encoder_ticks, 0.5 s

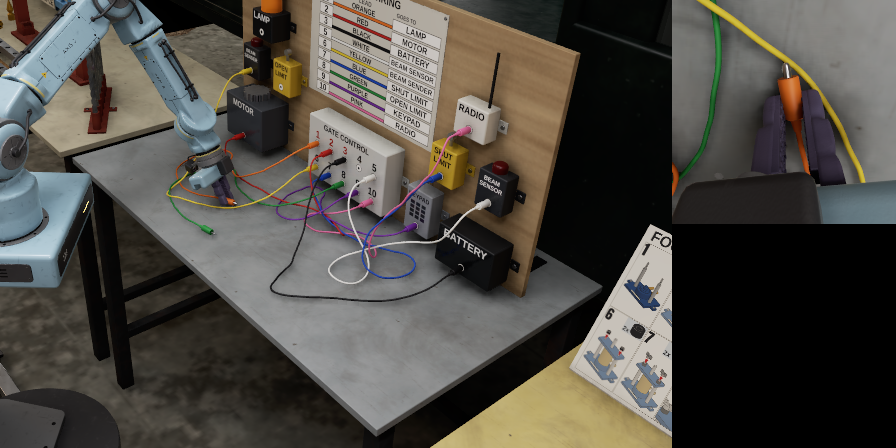R joints -66 59 -30 111 -2 11 76, 475 284 19, 38 -22 -90, -49 -87 1, 12. Torso joints 578. Base. Camera 623 -1336 1004, 6 84 -55, 100 -4 5
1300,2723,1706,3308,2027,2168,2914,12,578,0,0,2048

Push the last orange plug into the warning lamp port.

1267,2573,1705,3314,1899,2262,2834,0,577,0,0,2048
